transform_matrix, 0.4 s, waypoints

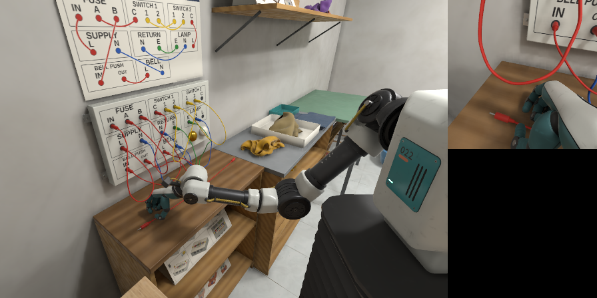R 664 -257 821, 36 39 -85, 77 -63 3, 10, tips 17 30 106, 18 65 107, 6 44 74, -10 40 67, -21 39 59. Base. Camera 405 329 1404, 1 -88 -47, -100 -1 0
matrix: 0.524 0.772 0.360 0.664 0.665 -0.635 0.393 -0.257 0.532 0.034 -0.846 0.821; gripper: 0.010; thumb: 0.017 0.030 0.106; index: 0.018 0.065 0.107; middle: 0.006 0.044 0.074; ring: -0.010 0.040 0.067; little: -0.021 0.039 0.059
base: 0.000 0.000 0.000

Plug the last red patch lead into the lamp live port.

matrix: 0.523 0.772 0.360 0.685 0.665 -0.634 0.394 -0.232 0.533 0.033 -0.846 0.801; ring: -0.010 0.040 0.066; little: -0.021 0.039 0.060
